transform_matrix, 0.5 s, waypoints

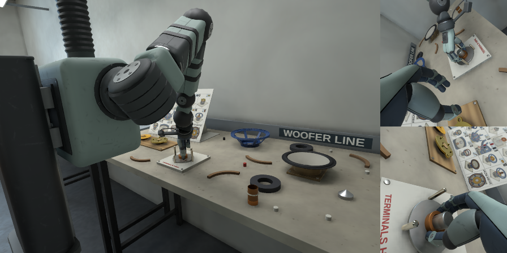R 410 51 31, 0 0 -100, 70 71 0, 32, tips 13 15 105, 20 61 106, 5 60 105, -9 36 47. L 411 258 171, 1 0 -100, -34 94 0, 35, tips 12 -16 105, 20 -63 106, 6 -63 106, -9 -34 55. Base. Camera -169 -565 351, 70 68 -23, 68 -73 -7
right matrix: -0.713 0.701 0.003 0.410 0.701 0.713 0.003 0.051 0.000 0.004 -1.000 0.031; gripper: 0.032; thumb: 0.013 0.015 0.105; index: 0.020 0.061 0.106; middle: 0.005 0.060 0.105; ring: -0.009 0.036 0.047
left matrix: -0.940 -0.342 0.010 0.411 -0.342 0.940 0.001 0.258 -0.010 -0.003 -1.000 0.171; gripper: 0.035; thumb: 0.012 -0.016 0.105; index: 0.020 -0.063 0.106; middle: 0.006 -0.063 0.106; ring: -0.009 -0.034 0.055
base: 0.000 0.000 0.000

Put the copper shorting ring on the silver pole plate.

right matrix: -0.713 0.701 0.003 0.411 0.701 0.713 0.003 0.050 0.000 0.004 -1.000 0.031; gripper: 0.048; thumb: 0.013 0.008 0.105; index: 0.020 0.069 0.106; middle: 0.005 0.069 0.105; ring: -0.009 0.034 0.050
left matrix: -0.940 -0.342 0.010 0.411 -0.342 0.940 0.001 0.258 -0.010 -0.002 -1.000 0.170; thumb: 0.013 -0.016 0.105; index: 0.020 -0.063 0.105; middle: 0.006 -0.064 0.106
